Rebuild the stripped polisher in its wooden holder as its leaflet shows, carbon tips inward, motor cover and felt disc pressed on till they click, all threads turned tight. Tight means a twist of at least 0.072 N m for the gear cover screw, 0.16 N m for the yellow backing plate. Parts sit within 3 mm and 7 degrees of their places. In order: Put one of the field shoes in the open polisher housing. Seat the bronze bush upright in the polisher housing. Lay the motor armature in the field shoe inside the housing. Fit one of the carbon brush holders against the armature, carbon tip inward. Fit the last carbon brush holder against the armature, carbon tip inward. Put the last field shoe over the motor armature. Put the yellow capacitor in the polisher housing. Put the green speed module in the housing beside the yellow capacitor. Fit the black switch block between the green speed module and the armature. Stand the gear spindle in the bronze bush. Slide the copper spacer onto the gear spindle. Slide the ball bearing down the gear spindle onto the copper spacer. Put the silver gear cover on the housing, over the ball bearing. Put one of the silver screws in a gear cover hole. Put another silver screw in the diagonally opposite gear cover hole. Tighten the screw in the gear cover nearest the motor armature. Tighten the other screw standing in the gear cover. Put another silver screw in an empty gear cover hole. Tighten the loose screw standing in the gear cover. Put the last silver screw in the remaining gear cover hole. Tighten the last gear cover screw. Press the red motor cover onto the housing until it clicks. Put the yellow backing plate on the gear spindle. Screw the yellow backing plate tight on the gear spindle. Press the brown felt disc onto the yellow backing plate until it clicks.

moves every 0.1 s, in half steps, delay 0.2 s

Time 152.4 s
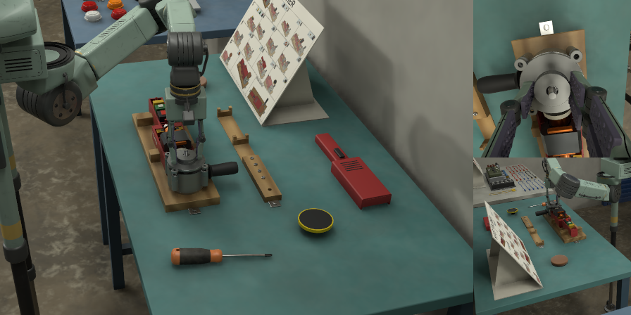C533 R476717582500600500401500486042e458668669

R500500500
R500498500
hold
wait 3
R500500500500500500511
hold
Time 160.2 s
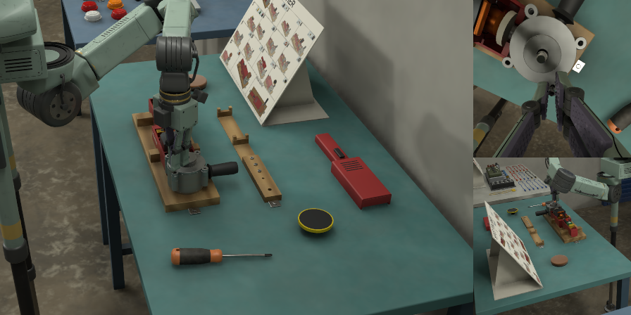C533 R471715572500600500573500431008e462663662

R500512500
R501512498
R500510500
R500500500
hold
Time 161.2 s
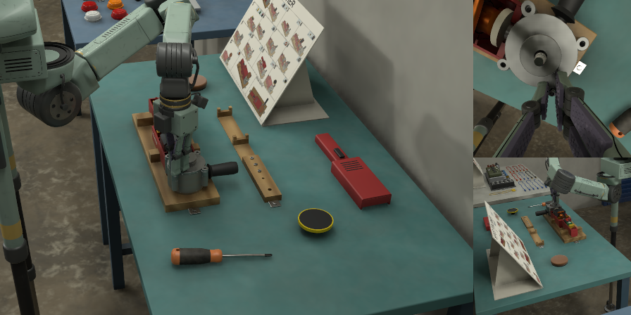C533 R471718572500600500573500431008e462664662

R501500498500548500500
R502500497500594500500
R501500496500616500500e537564489
R501500496500622500500e527544485
R499500494500622500500e517524490
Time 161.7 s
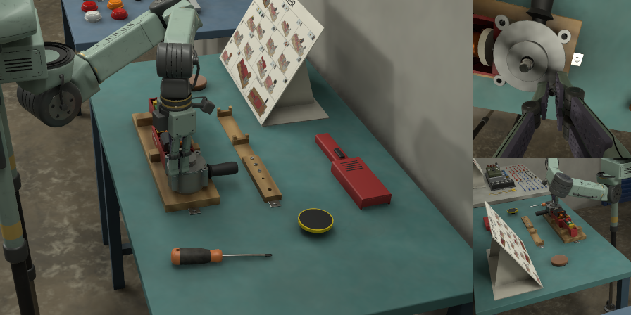C533 R472718572500600500537500407008e465669661

R498500496500622500500e503500495
R498500496500624500500e501498498
R495500497500624500500e502500497
R495500497500622500500e501498498
R494500498500622500500e505506496
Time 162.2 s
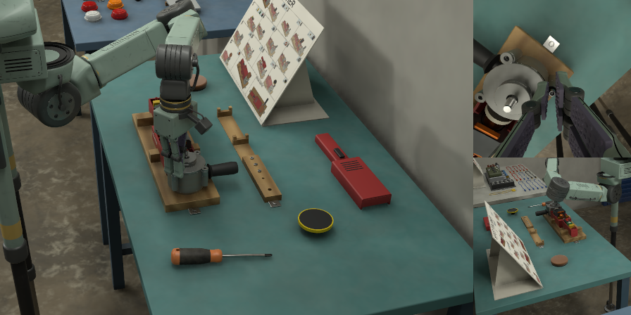C533 R471718570500600500435500424008e469674659

R494500501500622500500e501500496
R494500501500622500500e497494501
R493500503500624500500e499500502
R495500504500624500500e498500503
R497500505500622500500e496498502
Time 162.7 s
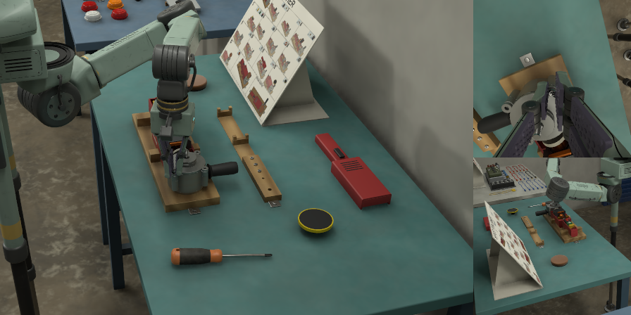C533 R470718569500600500402500522008e469674658

R497500505500622500500e498502503
R498500506501624498500e499502502
R498500506501622498500e499504504
R500500507501624498500e497500505
R501500506500622500500e493492507
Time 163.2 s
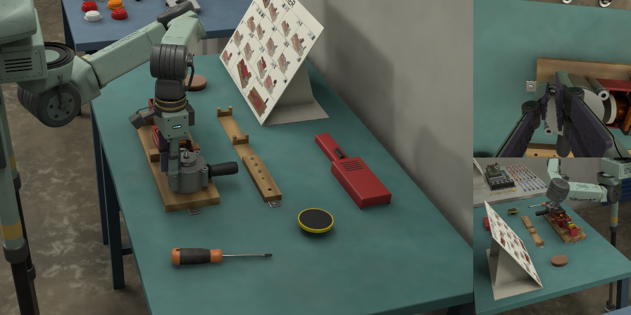C533 R469718571500600500475500597008e469675659

R503500507500622500500e491490506
R504500505500614500500e497500505
R502500504501574498500
R502500501501528498500
R500500500
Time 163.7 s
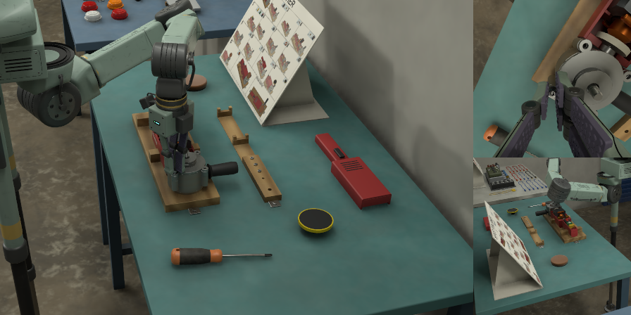C533 R469718572499600500571501571008e468675661

R500500500500500500500
R500500500500500500510
R500500500500500500508
hold
hold
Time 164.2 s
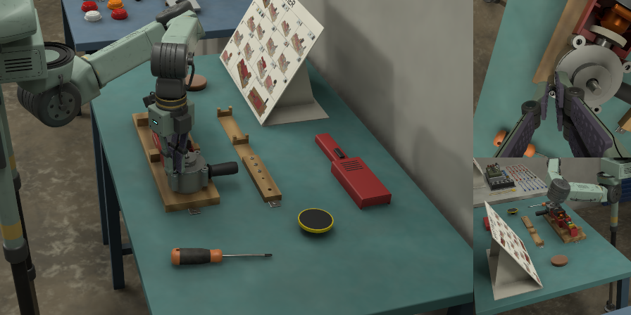C533 R469718572500600500574500567010e468676661

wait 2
R500486500
R501468498
R508444496500496500500e494466491
R520432492500484500500
R547452481500458500500
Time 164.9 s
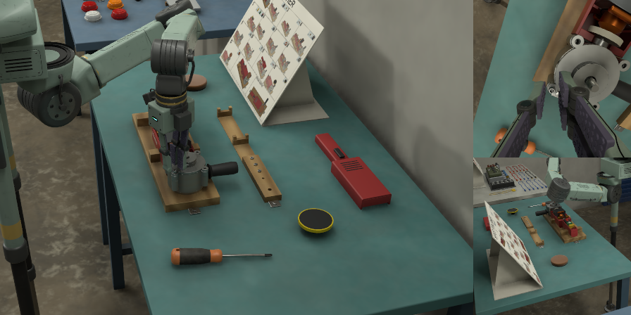C533 R469715572500600500574500567016e468674660

R571486471500432500500
R587510465500414500500
R587518465500410500500
R588522463500408500500e526500455
R593526464499406497500e530510453
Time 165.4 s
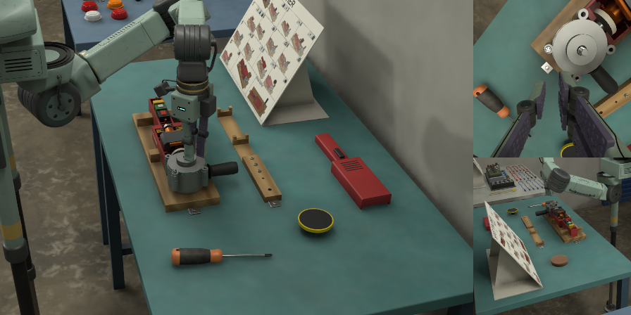C533 R482707567500600500540500592016e468664654

R587530472499408497500e520502460
R580528489499408497500e515508474
R564526520499406497500e509522504
R548528550498406499500
R533528579498406499500
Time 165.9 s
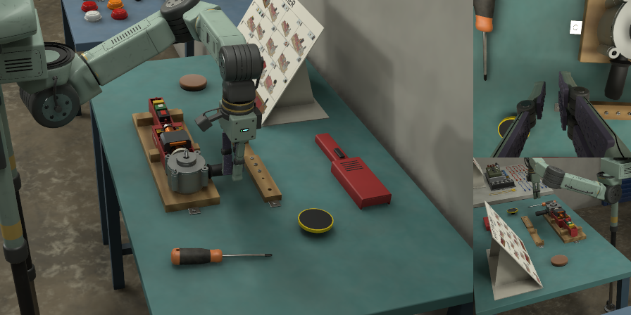C533 R504713559499600501460499592016e473664643

R526528593501408498500
R521528597501408498500e468520568
R521528590500410500500e473528561
R520534587500418500500
R519538581500428500500
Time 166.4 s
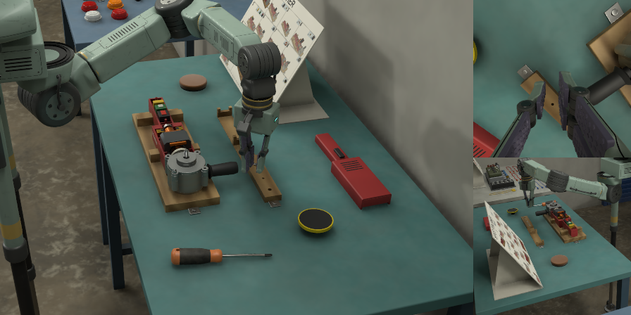C533 R513720578500600500405500532016e468667656

R513536562500444500500
R510530546500458500500
R506516523500478500500
R502506508
hold
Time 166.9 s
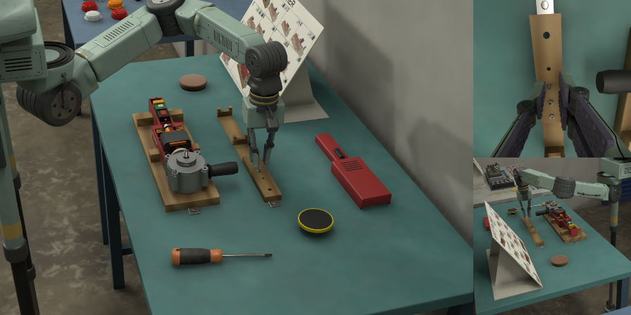C533 R518728596500600499403500474016e461670667

hold
R500500500
R500502500
R500518500
R501532498
R501536498
R500526500
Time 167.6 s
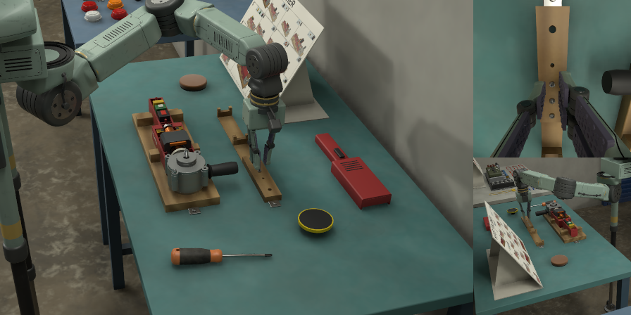C533 R518730597500600500404500471016e461671667

R500514500
R500504500
R500504500500500500492
R500504500500500500492
R500504500500500500492
